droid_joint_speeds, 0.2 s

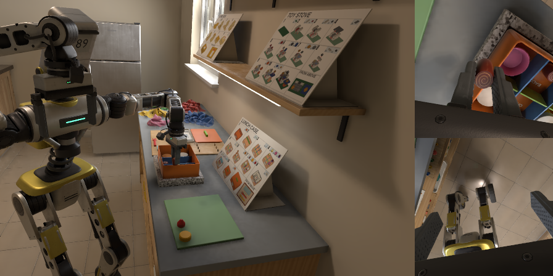R joints 153 27 -129 75 141 -103 34, 422 -198 453, 0 0 -100, 0 -100 0, 110. L joints 73 84 -72 131 -91 91 -66, 315 323 133, 1 0 -100, -93 38 -1, 21. Torso joints 390. Base. Camera 1041 -544 697, -51 78 -37, 82 57 7

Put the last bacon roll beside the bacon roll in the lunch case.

[0.00, 0.00, 0.00, 0.00, 0.00, 0.00, 0.00, 0.00, 0.06, 1.15, -0.14, 0.32, 0.21, -0.27, -0.78, 0.82, 0.001, 0.000, 0.000, 0.00]
